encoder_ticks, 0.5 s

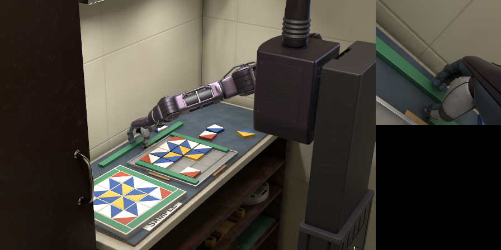R joints 55 27 -80 67 16 -43 69, 636 -123 28, 19 -1 -98, 98 0 19, 29, tips 12 19 104, 20 60 105, 5 60 105, -9 34 55, -18 33 50. Torso joints 752. Base. Camera -461 1261 933, 49 -76 -43, -84 -55 1
2670,2355,1133,2809,2234,1561,2831,29,12,19,104,20,60,105,5,60,105,-9,34,55,-18,33,50,752,0,0,2048

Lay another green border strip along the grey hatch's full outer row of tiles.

2666,2422,1139,2808,2275,1623,2786,29,12,19,104,20,60,105,6,60,106,-9,34,54,-18,33,49,752,0,0,2048
